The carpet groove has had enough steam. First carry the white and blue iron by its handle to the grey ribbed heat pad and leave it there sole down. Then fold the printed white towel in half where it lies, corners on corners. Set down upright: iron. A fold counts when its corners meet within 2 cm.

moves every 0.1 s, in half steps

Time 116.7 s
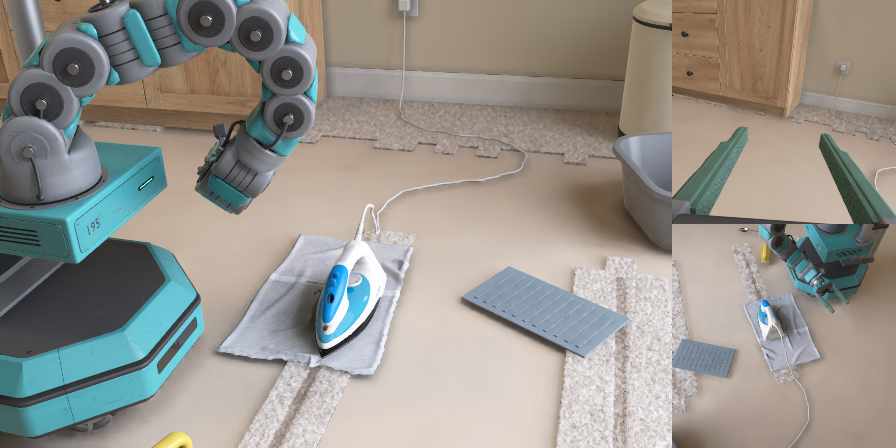C529 R439654626501508600600500499080e474602538

R500498500
hold
R496500500498498501500
R490504502496494500500
R486508503494492500500
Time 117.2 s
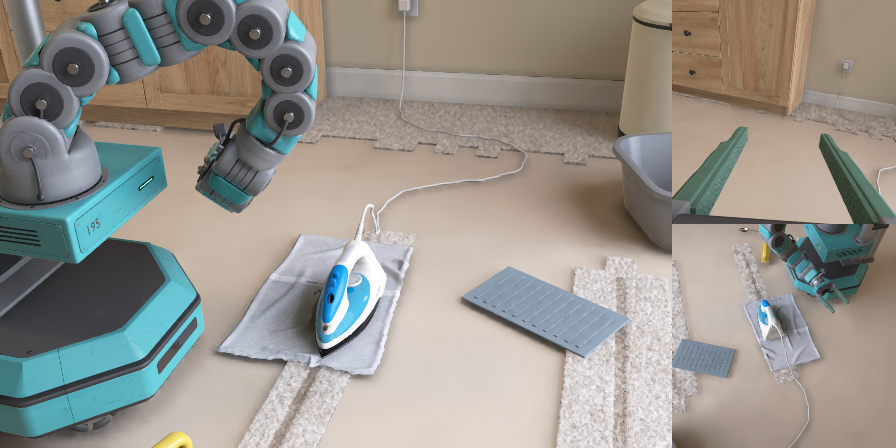C529 R438654626499510600600500501080e474601539

R482510503492490501500
R479514502489486500500
R477518502485484499500
R475522501481482501500e501470508
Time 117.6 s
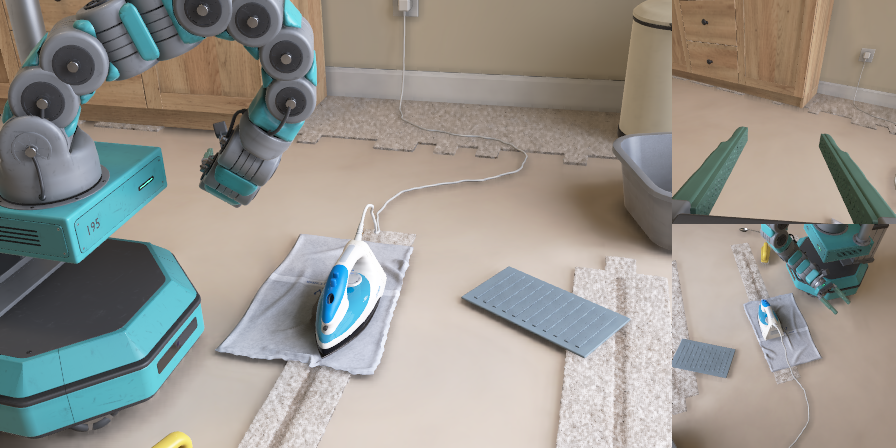C529 R434658627489518598599501511080e474596543

R475526497478480500500
R478530493475480497500e501458514
R481532490473480496500e498454522
R494532490471480496500
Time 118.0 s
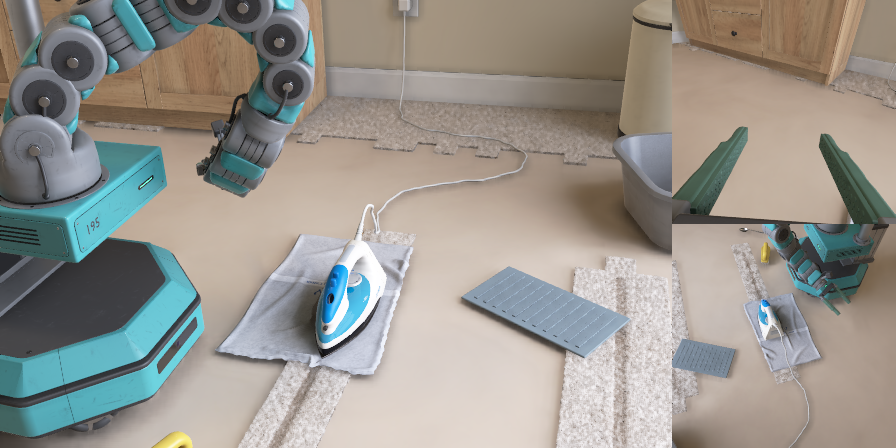C529 R428665625476536590597503525080e474589545

R501532487467480493500
R505534479462484491500e492444514
R513534472461488489500e488450502
R524530469461490487500
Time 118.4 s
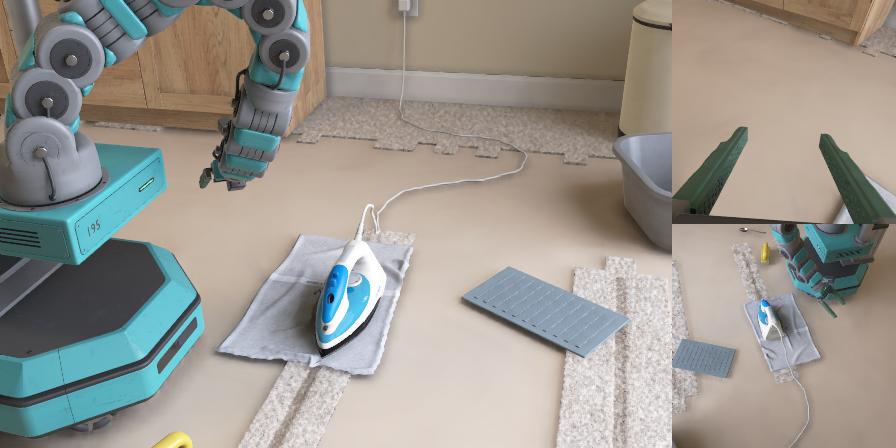C529 R429673620468559574593506536080e473577550

R535526467459492484500
R545524466458496480500e482446520
R557514465457500478500e481450505
R565506462459506477500e479448512
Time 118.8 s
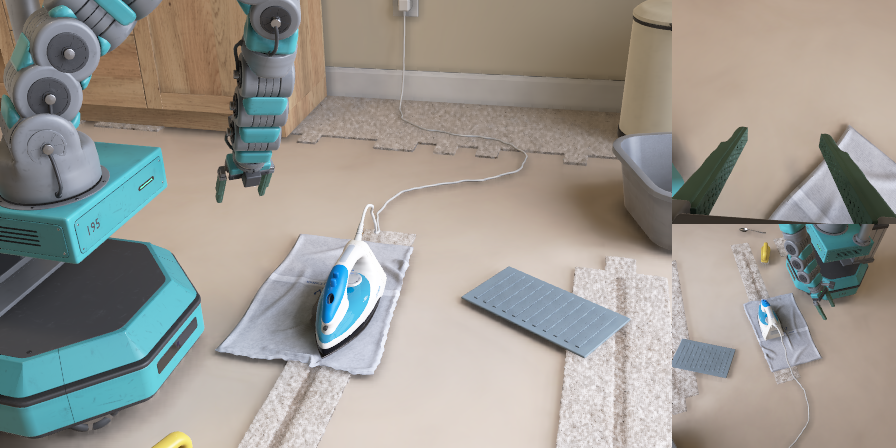C529 R439678613475582551593505537080e469565555

R576504458460512475500e480456521
R584504450459520477500e483464522
R588506440459528477500e487474516
R588506429459532477500e491484514
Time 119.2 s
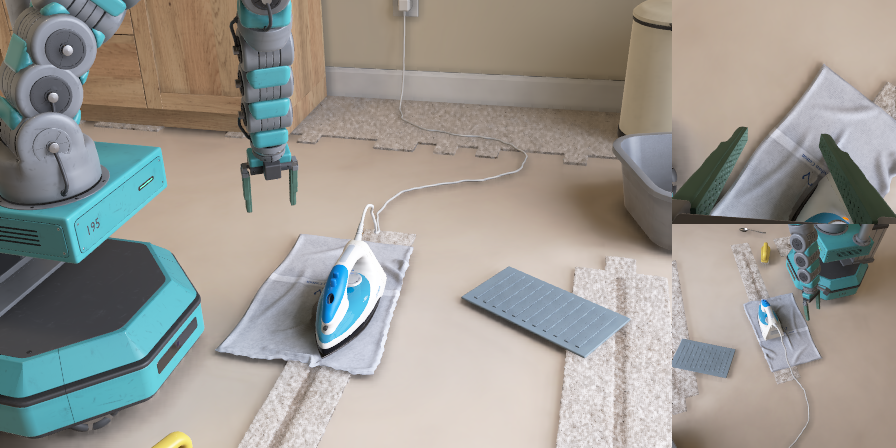C529 R457680601495596526597499522080e466556559

R590500427461534477500e492488514
R581492428463536476500
R576482430466536474500
R571476434471534475500e493490520
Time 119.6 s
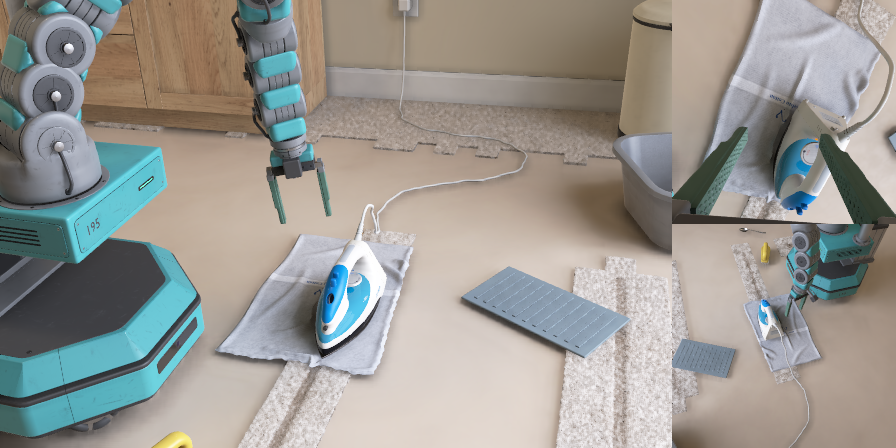C529 R476679585515599498599485498080e465554560

R562474437474532476500e492492524
R552472441476530477500e495494519
R544470448481526479500
R535472457485524482500
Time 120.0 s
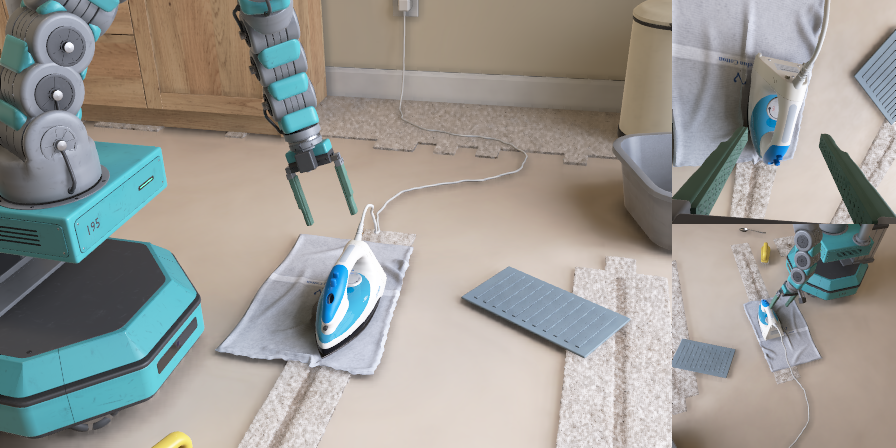C529 R488672573528593477592467480080e464552562

R526476462485520484500
R520478469486516486500
R516482475489512489500
R509488486495508493500
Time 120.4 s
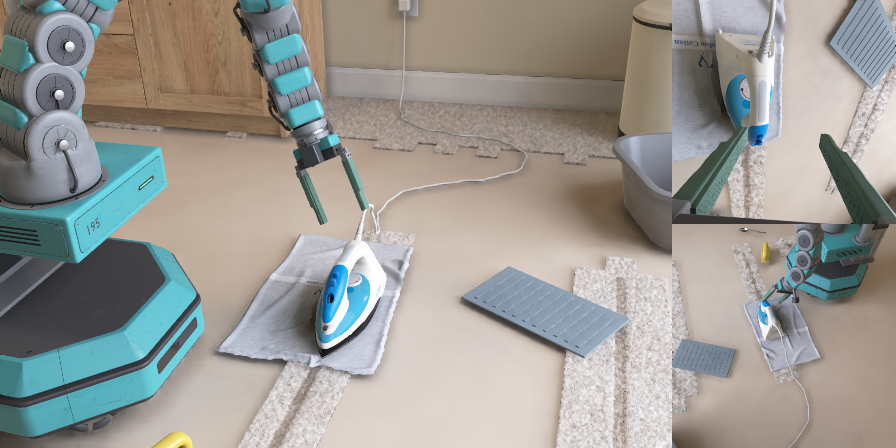C529 R493668566533588465585456472080e464551563

R505492492497504497500
hold
hold
R496518500503498497497
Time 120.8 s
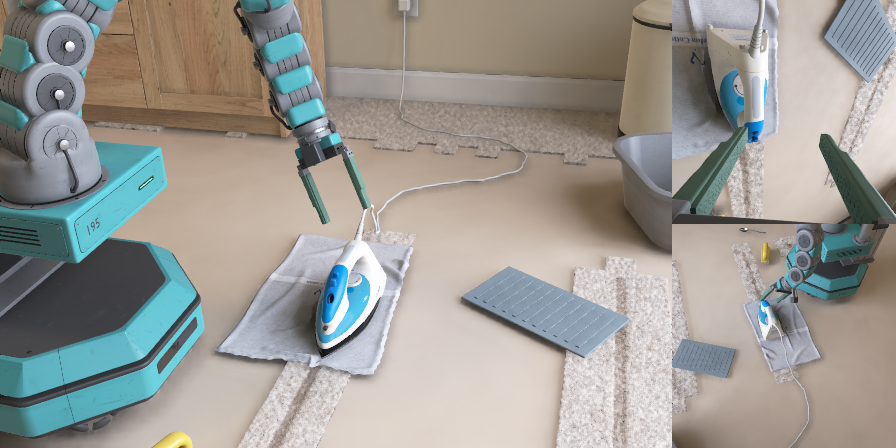C529 R494667565534587463584455471080e464551564

R492538497507496497491
R489556494511494496500
R487566494513492495484
R489572494510494498500
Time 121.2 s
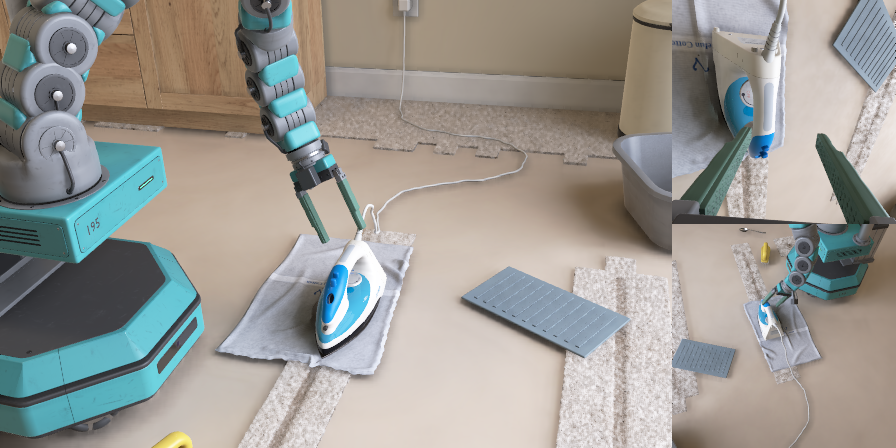C529 R492679564538588471584454472067e466560562

R496572491506496500492
R503564490
R508554488502500499497
R511540489
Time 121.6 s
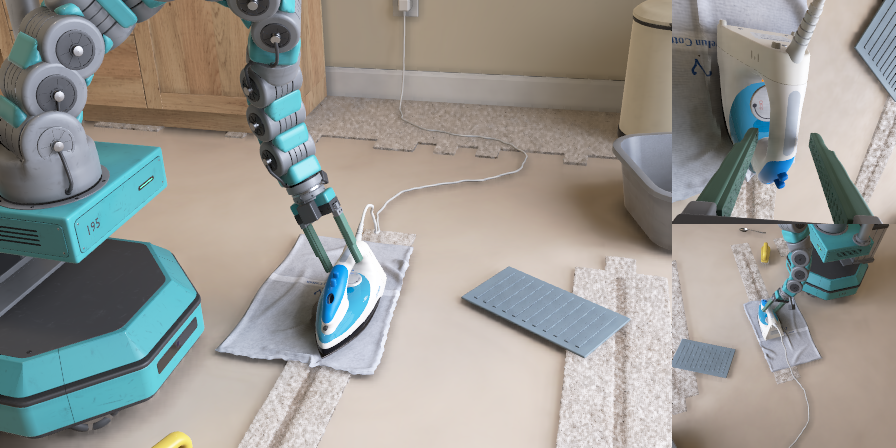C529 R492694562539588474584455472056e470574561

R512528491502500499460
R507516495500498500460
R503506497500500500460
R500500500500500500461
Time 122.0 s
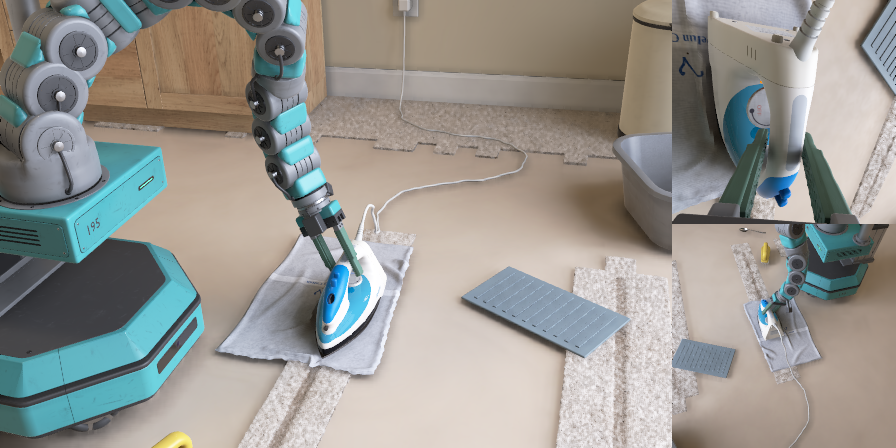C529 R494698560539588474584455471035e471578560

R500500500
hold
hold
R500482500
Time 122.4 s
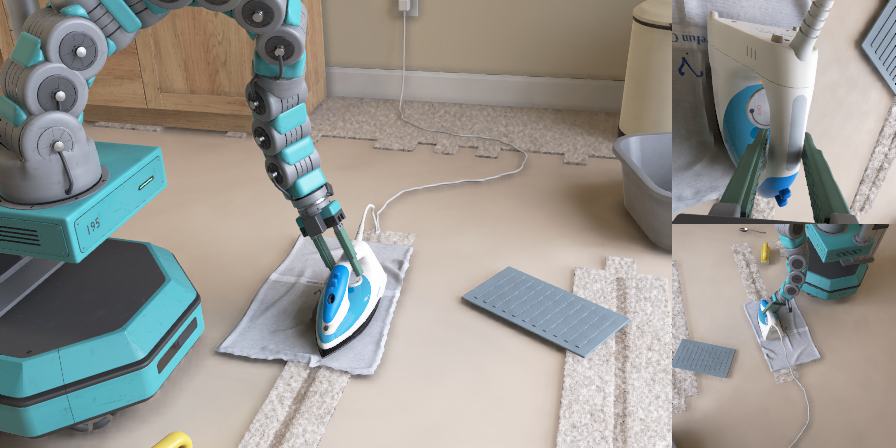C529 R494698560539588474584454472035e471578560

R500462500
R506438500
R511418500502498499500
R531414503501488497500
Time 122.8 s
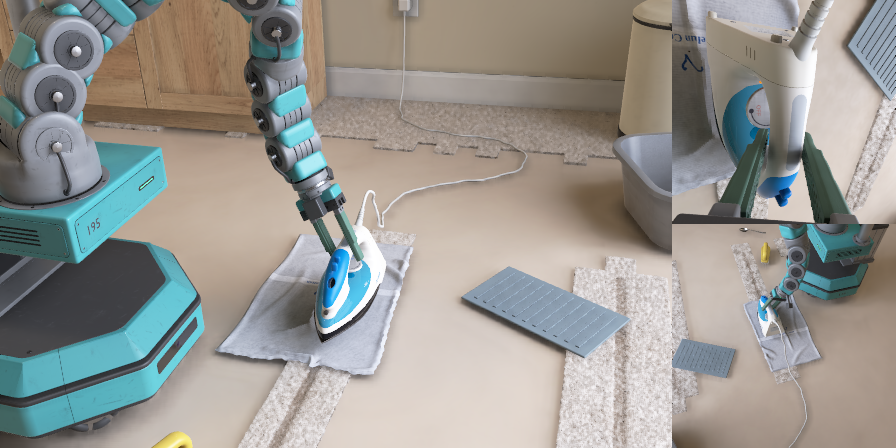C529 R495687560538589475585455472035e470567557

R551426504501478497500e497432497
R568446504499472498500
R579462504499468498500
R585478503499466498500
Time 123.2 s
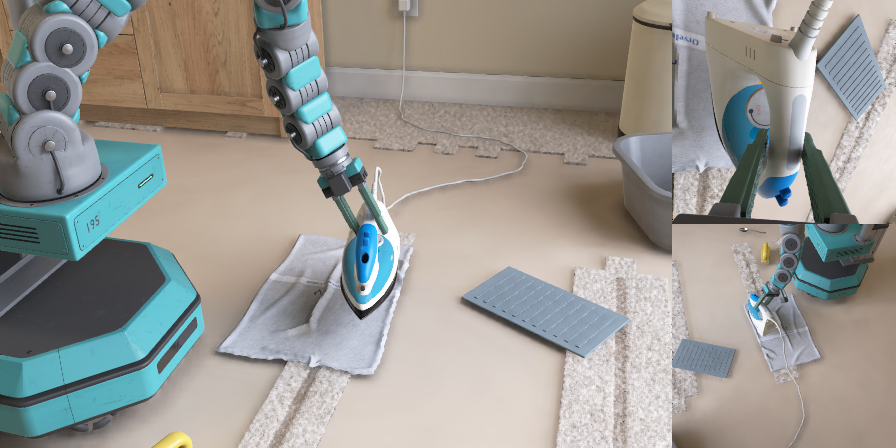C529 R509676561543589484589455490035e471555556

R583486504499466498500
R585488503499466498500
R585488503500466500500
R582490502500466500500
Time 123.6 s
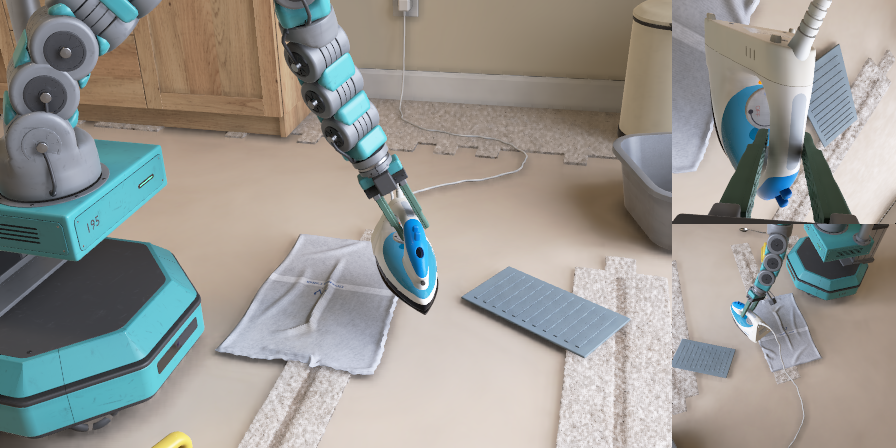C529 R528676562545589496589455513035e478555555

R585488503499466498500
R585486503499466498500
R585486503499466498500
R582490502499466498500
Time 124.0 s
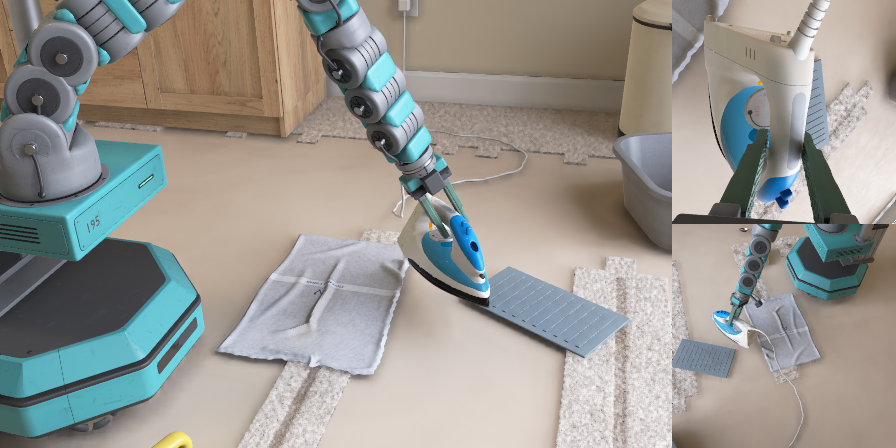C529 R547675563545589508582455536034e486559553

R581490503499468498500
R585488503501474497500
R589490504502484499500
R597490501499492498500
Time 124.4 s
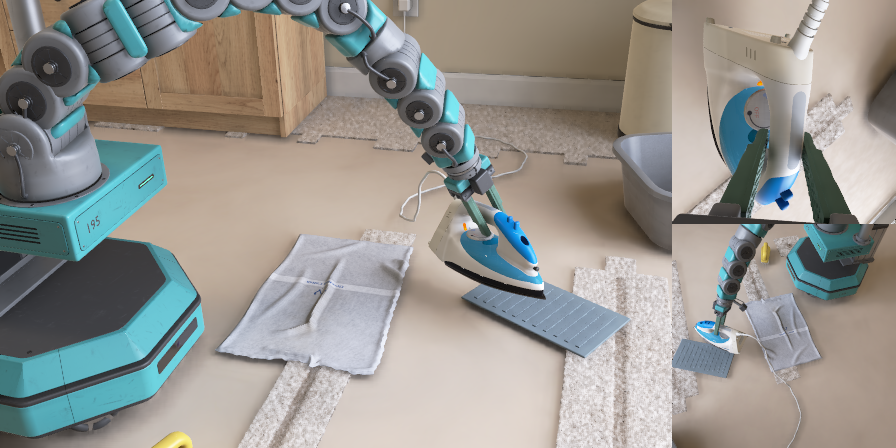C529 R565675564542589517573455551034e494568546

R597498497
R591516497
R577536498501502497500
R552552495e527592504
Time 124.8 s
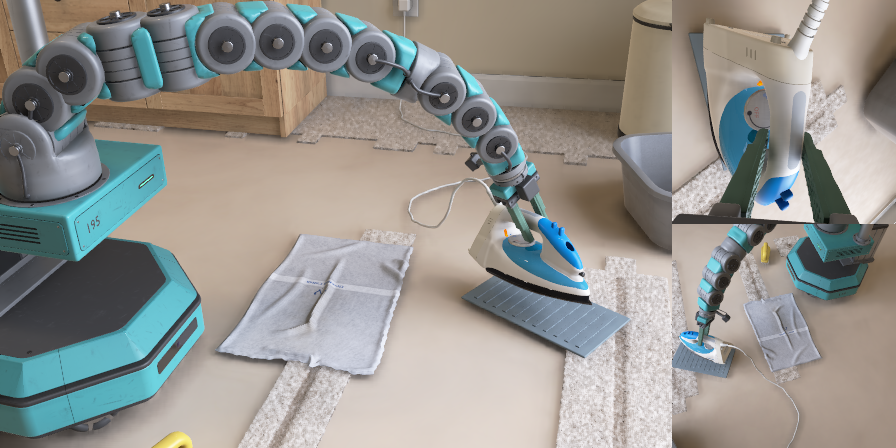C529 R585681564542589517573456552034e504585541

R528554495
R511548496
R505538496
R502526499
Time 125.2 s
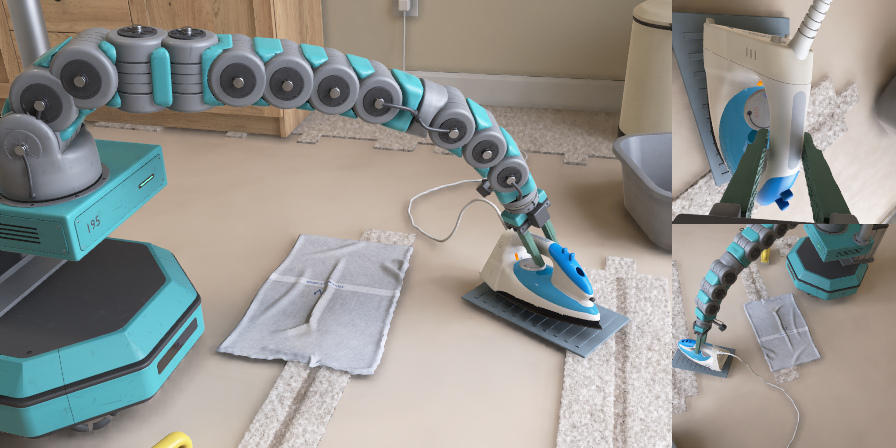C529 R589694563543589517573455551034e506600542

R500514500
R499508503
R497508503
hold
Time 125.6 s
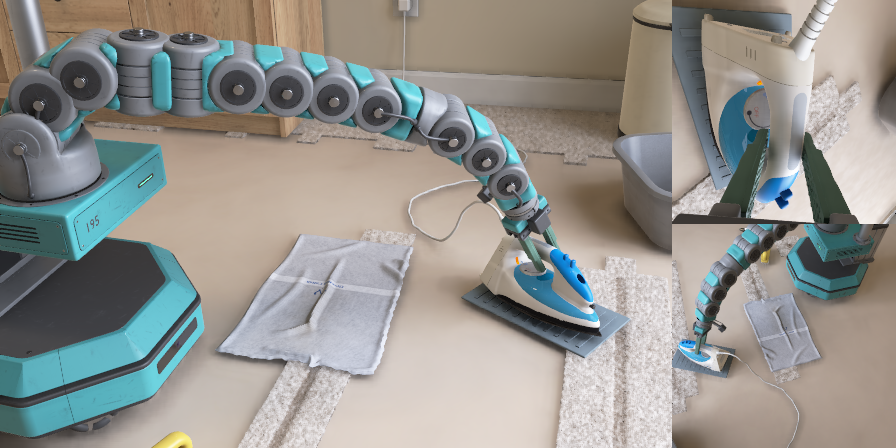C529 R589696562544588518573454551034e506603541

hold
R497506508496500501500
R495506508498500501500
R491504504506498493500
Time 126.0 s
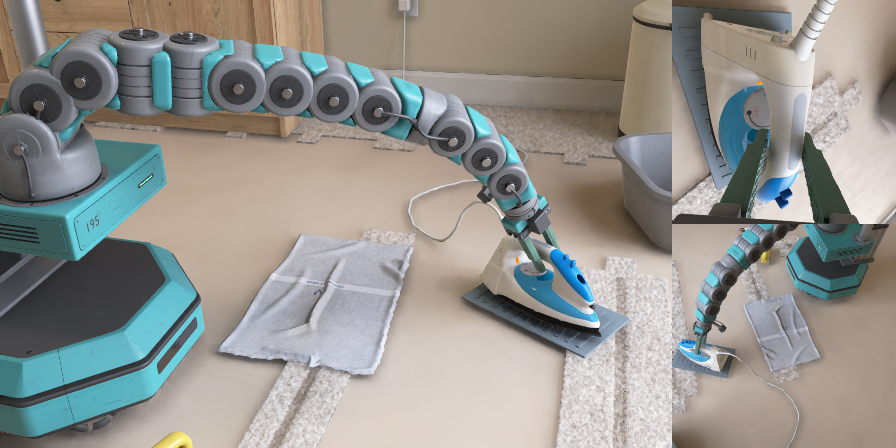C529 R589696562544588517573453551034e506602541

R485502495513498484500
R483500485513500484500
R483502485510500487511
hold
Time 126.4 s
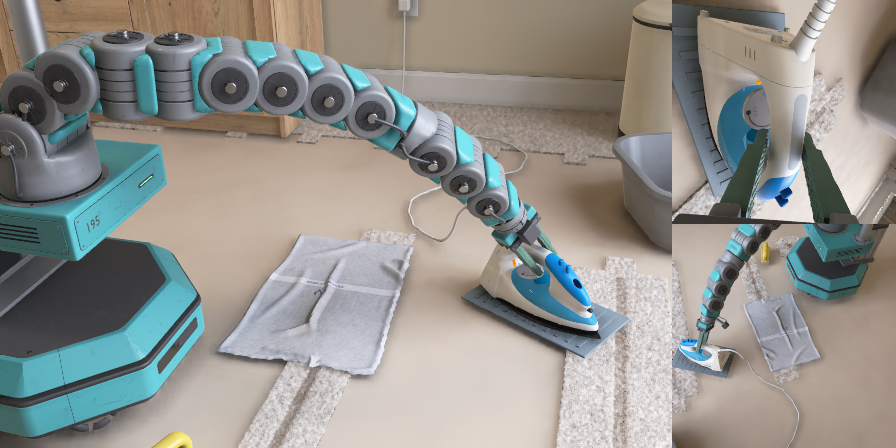C529 R587696561556579526565439545034e502602531

R490508495500498500500
R492508497
R495504491
R495504493
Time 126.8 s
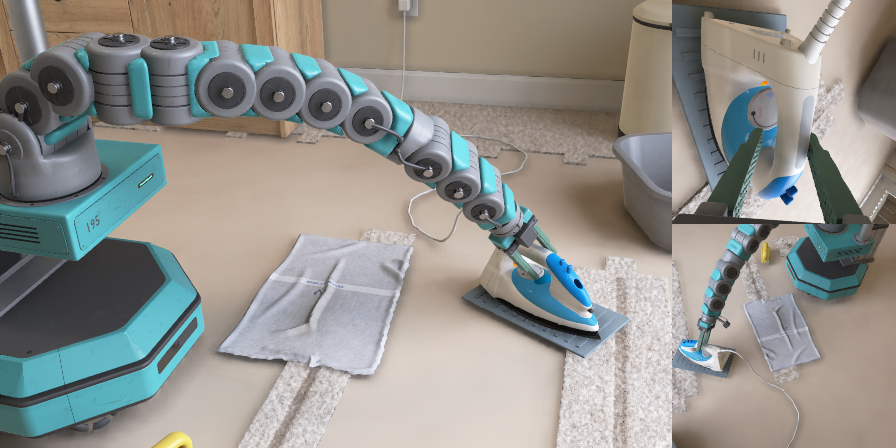C529 R586696561556579527565439545046e501602530

hold
R496504495
R497504497
hold
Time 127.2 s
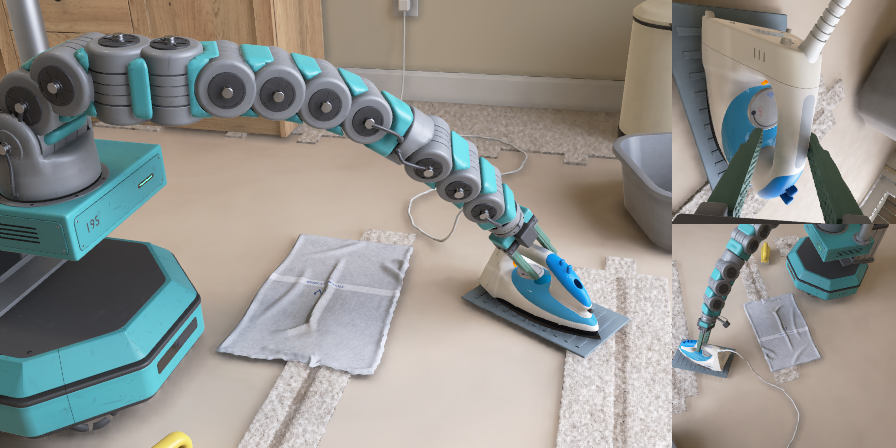C529 R586696561556579527565439545046e501602530

R496502495500502500510
R493490494
R489476494501500502516
R479454489
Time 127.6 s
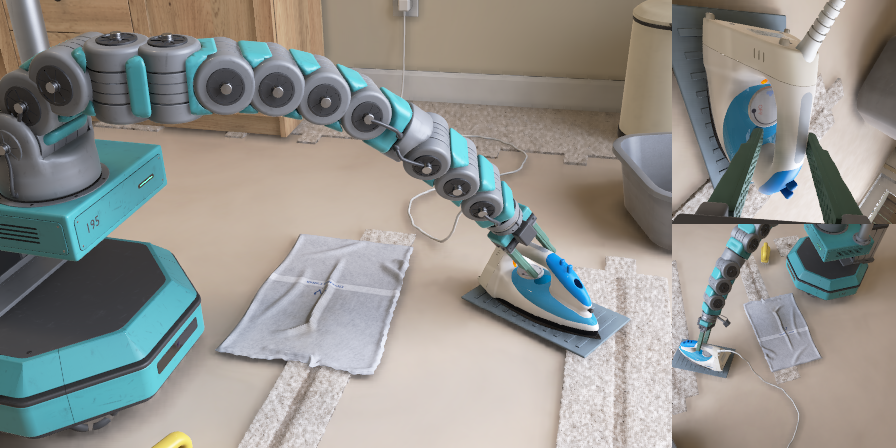C529 R585694560556579527565439545046e501600530

R465436481500502500500
R447436473506510504500
R435444470513518512500
R429462465515524516500
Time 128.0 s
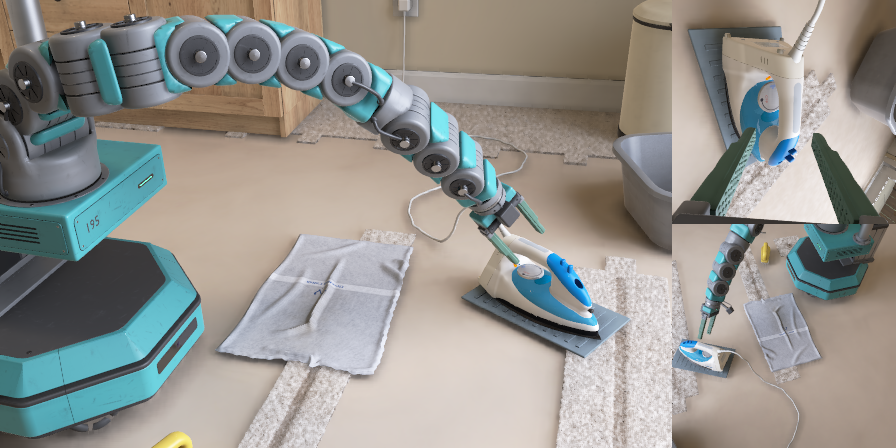C529 R575681555555579526570439537062e491585526

R428478464517526517500
R436490467517522515500e460476485
R449496475513518512497e474476504
R455500479511516511500e486474518
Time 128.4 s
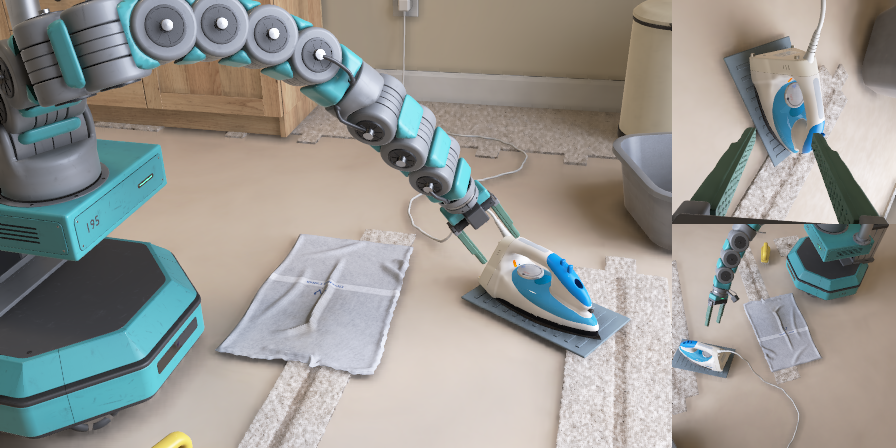C529 R561679549551582526581444518062e481579524

R452500476511516511494e489470528
R449496475511518511500e489470532
R444496472511520513497e486472531
R436502469514524514500e487478528
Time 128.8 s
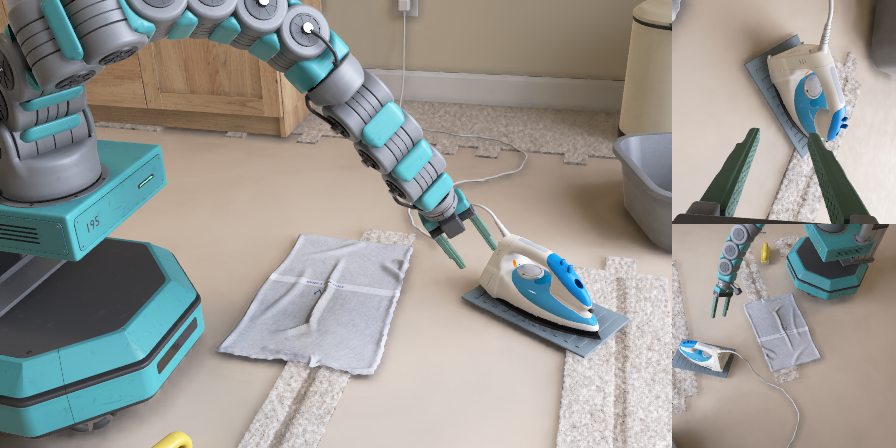C529 R550679543548584526586449502053e477573530

R431506467517526515496e492480523
R429512465517528515500e501486514
R428520468517526517496e507488497
R429528467515526518500e516492481
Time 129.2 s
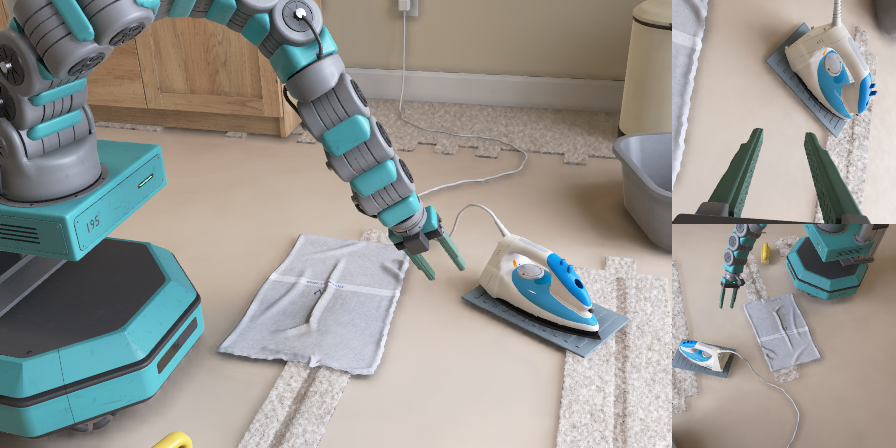C529 R535682535546585527589459478045e476570533

R429534472515526518497e515502473
R430538474517526517500e509512467
R431540471517528517496
R434540474517526517500
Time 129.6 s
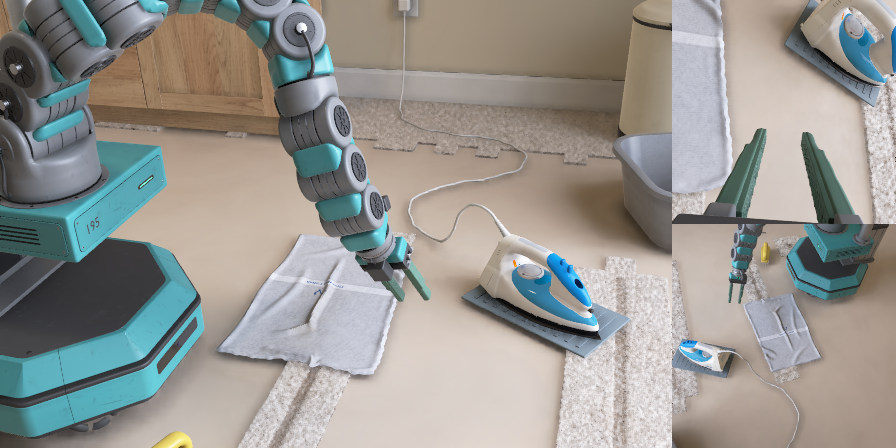C529 R520690528541586529586474456038e477573526

R435540471517526517500
R440544472517526515500
R445548474517526515500
R455550479514524514500
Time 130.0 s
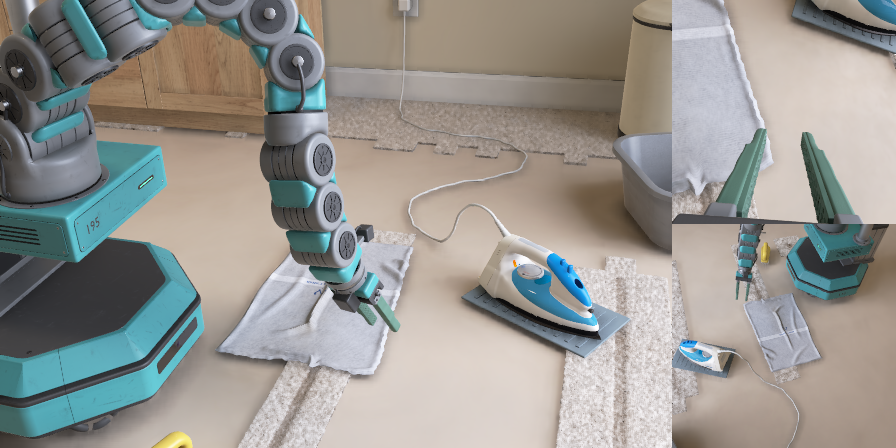C529 R507700522538587532577490437038e478580514

R466554485513520512500
R477552490510514509500
R486548492
R493542498501502502500
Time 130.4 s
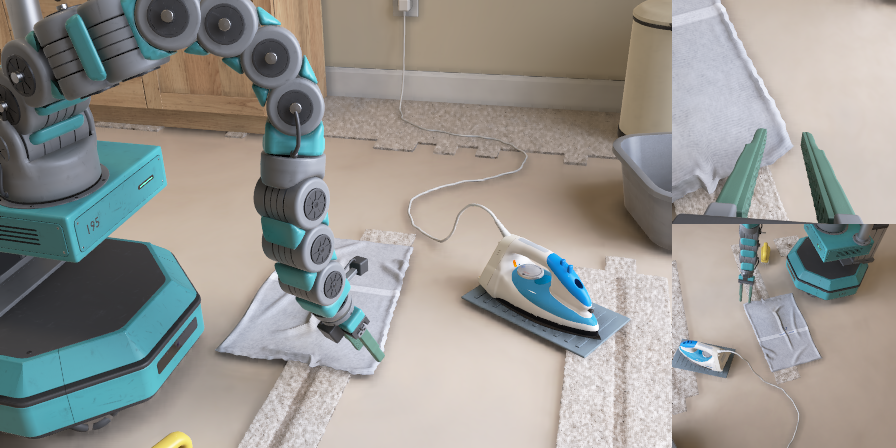C529 R501713519535587534570500428038e478591504

R500530500
R502514499
R498504501
hold
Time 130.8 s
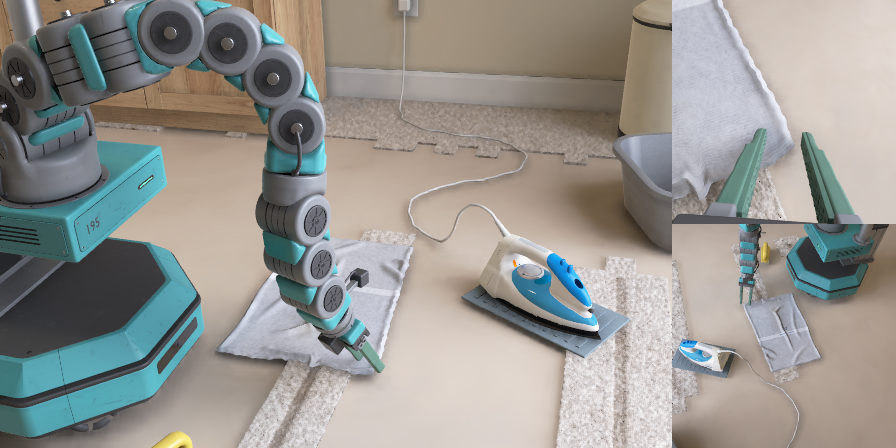C529 R501717519535587534569500428038e478595502

hold
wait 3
R500496500
hold
hold
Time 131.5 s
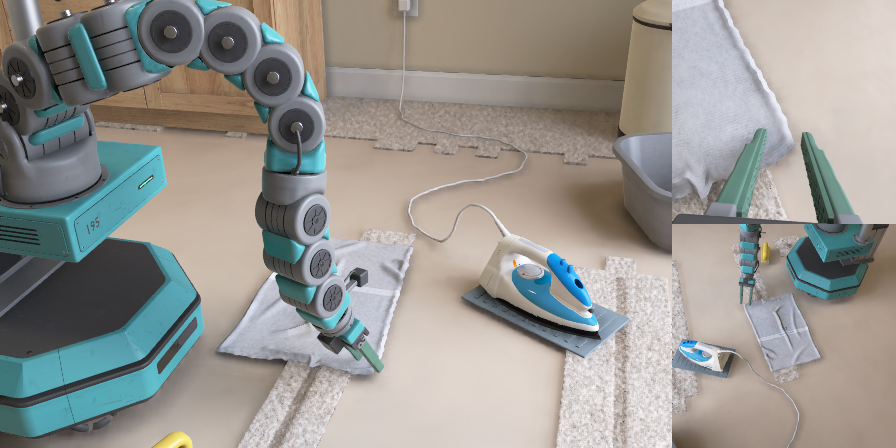C529 R501717519535587534569500428038e478595502

hold
R501506502499500498486
R501512502
R503514501
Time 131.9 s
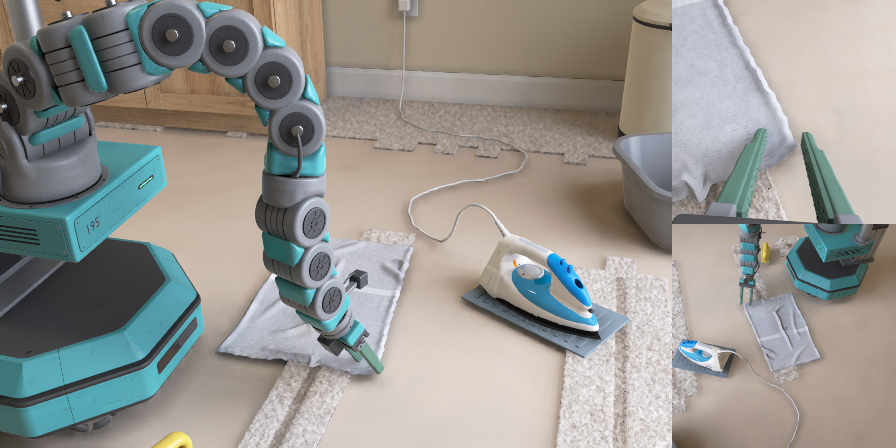C529 R501718520536587534569499428038e478596502

R500510500
R498504501500500500490
R500506500500500500490
R498506501499500498490
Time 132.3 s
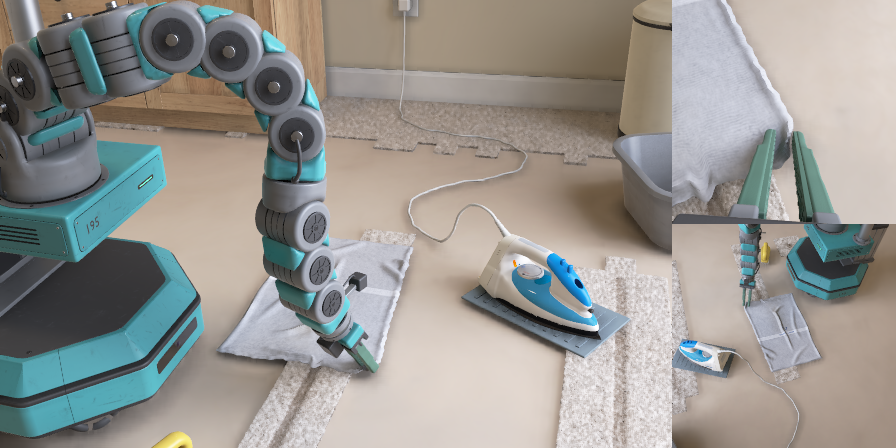C529 R501719520535587535570501428015e478597501

R500504500497502499492
R498504501497502499494
R500506500497500499500
hold
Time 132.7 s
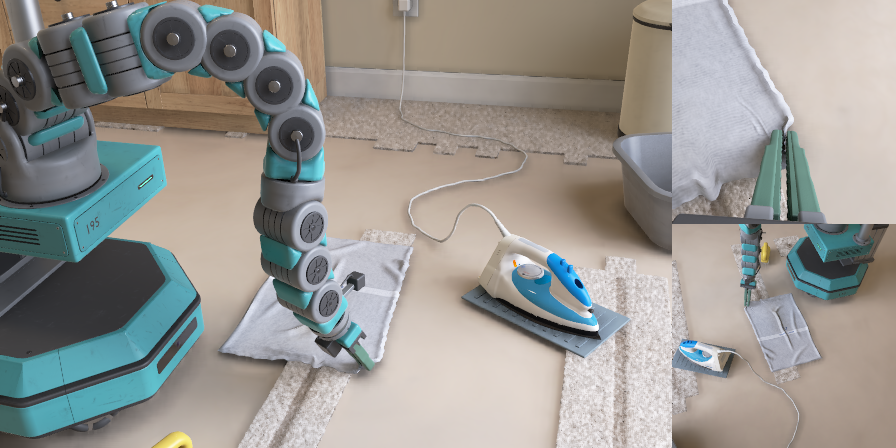C529 R500719521536587535569500428004e478598502

hold
hold
R494486502e495488521
R489466504e495468532
R484448504499496498500e491456533
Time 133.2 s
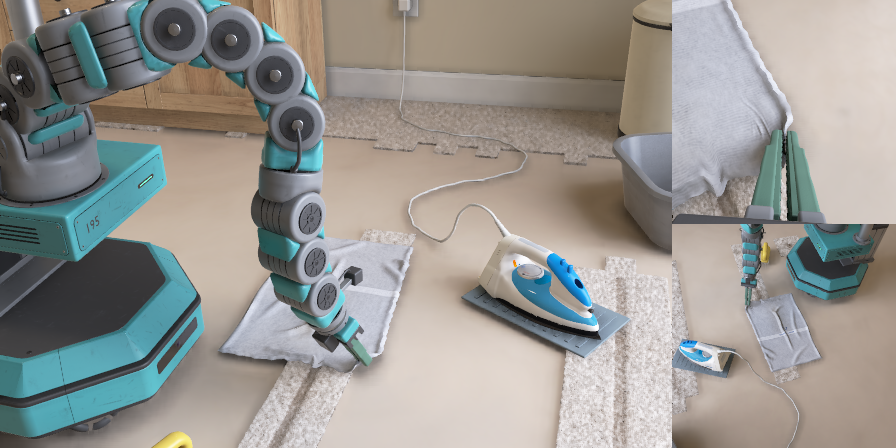C529 R499716521535587534570500428004e477594506

R479442508500488500500
R478450509500478500500
R476464509500470500500
R475468508500464500500
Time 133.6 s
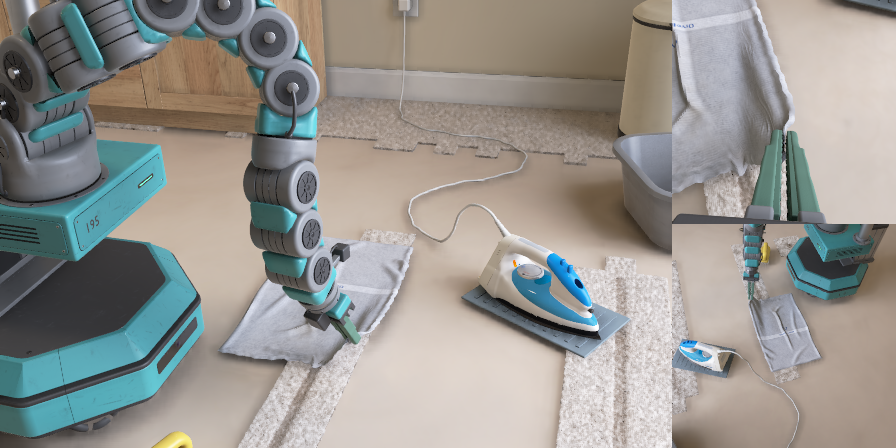C529 R494706523530587539580499440004e476585510

R475468508500464500500
R471472509500464500500
R468474510500464500500
R468474510500464500500
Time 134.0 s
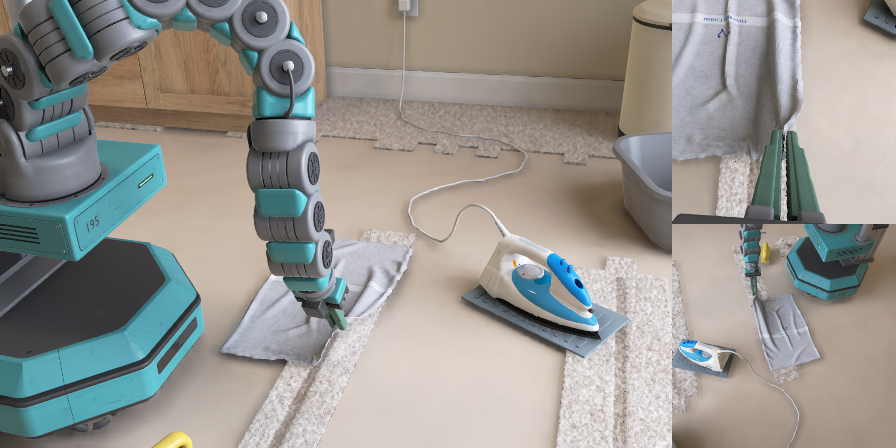C529 R488699525519587545593499464004e474580512

R467476509500464500500
R467478509500464500500e502482499
R465480509501464502500e505482496
R463482510501464502500e503486503
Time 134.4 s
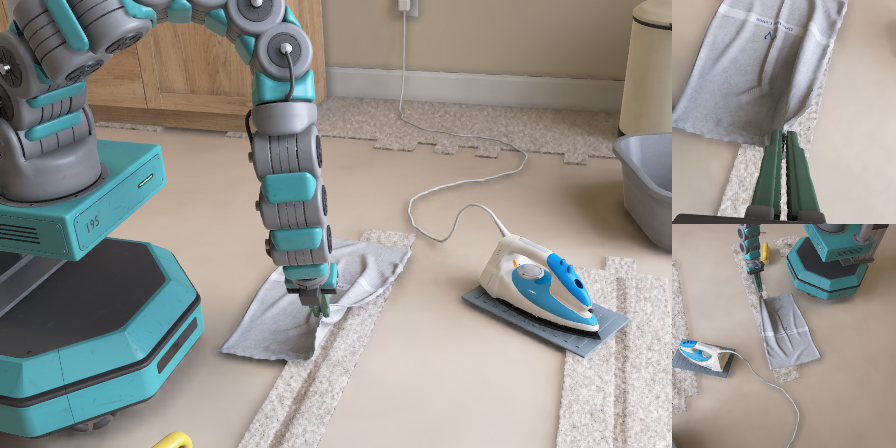C529 R480694528505588548600499491004e473575514

R461484511500464500500e504488509
R461486511500464500500e501490514
R461488511500464500500e504490516
R461492509500464500500
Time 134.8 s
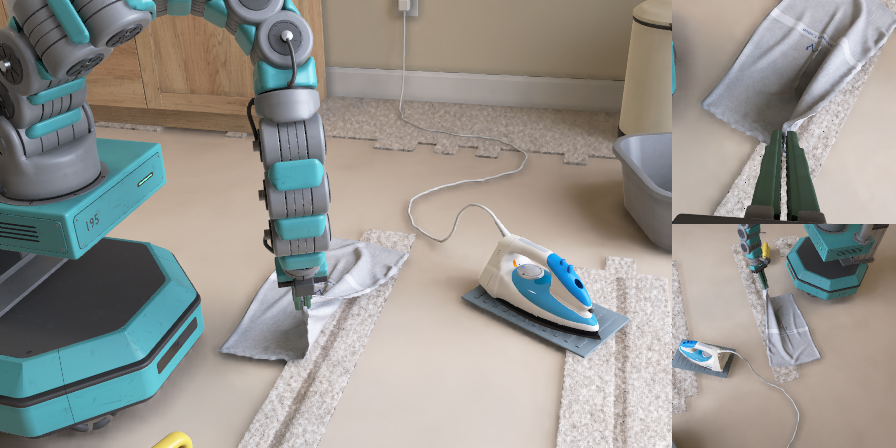C529 R472692530492588547598499518004e474572517

R461494511500464500500e501498525
R461494509500464500500e504494522
R461496509500464500500
R461500509498464501500
